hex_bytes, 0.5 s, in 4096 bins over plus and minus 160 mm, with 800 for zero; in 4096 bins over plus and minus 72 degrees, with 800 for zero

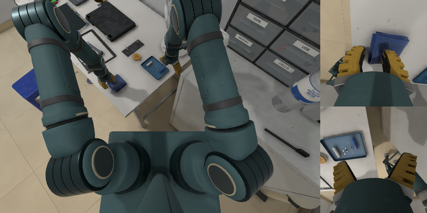R 59 704 519, 0 100 0, 71 0 -71, 87. L -310 782 457, 0 100 1, 68 0 73, 39. Camera 841, 0 93 36, 100 0 0

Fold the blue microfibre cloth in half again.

7FF7FF80080080080000468B8274747FC803800000
